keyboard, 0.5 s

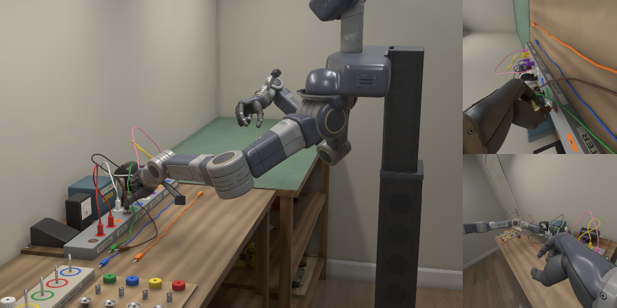R 64 440 2217, 13 56 -82, -95 -17 -27, 14, tips 15 26 124, 15 67 126, 6 44 74, -10 41 66, -21 39 60. L -298 611 1932, -75 64 18, -24 -1 -97, 2, tips 16 -32 124, 16 -54 125, 7 -45 63, -10 -43 55, -22 -41 51. Base. Camera 681, 0 24 97, 100 0 0

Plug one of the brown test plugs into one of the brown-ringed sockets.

R> x1 L> a2 f14 s4 k6 l13 x2 thumb 2 -19 -11 index 5 18 -14 ring 0 0 1
